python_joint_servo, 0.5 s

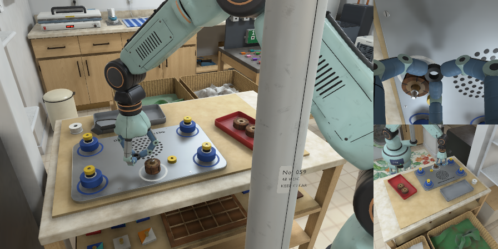R joints -53 35 90 -10 50 69, 312 438 58, -1 -1 -100, 98 -18 0, 19, tips 0 -20 132, 14 8 132, -14 8 132. Torso joints 225. Base. Camera -303 316 524, 86 -3 -50, -4 -100 0
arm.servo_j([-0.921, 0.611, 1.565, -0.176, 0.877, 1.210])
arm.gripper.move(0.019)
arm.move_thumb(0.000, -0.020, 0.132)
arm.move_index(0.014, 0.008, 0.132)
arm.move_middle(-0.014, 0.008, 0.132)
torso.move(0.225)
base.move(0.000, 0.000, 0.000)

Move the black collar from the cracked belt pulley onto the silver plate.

arm.servo_j([-0.922, 0.706, 1.512, -0.183, 0.830, 1.222])
arm.gripper.move(0.004)
arm.move_thumb(0.000, -0.016, 0.129)
arm.move_index(0.008, 0.005, 0.129)
arm.move_middle(-0.008, 0.005, 0.127)
